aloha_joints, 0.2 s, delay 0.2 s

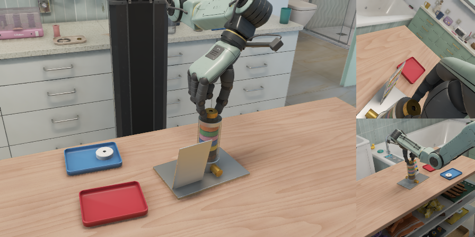R joints -12 41 65 -37 -99 76, 755 15 1028, 0 0 -100, 30 -95 0, 14, tips 20 31 148, 21 76 150, 8 53 84, -14 49 74. Torso joints 769. Camera 1489 -292 1438, -84 26 -48, 28 96 3
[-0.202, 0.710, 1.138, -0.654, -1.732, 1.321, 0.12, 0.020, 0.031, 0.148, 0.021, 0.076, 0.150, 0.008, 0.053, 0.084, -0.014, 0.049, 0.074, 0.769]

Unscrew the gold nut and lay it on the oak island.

[-0.130, 0.546, 1.437, -0.439, -1.506, 0.710, 0.00, 0.021, 0.044, 0.145, 0.023, 0.062, 0.146, 0.008, 0.053, 0.077, -0.014, 0.050, 0.069, 0.769]
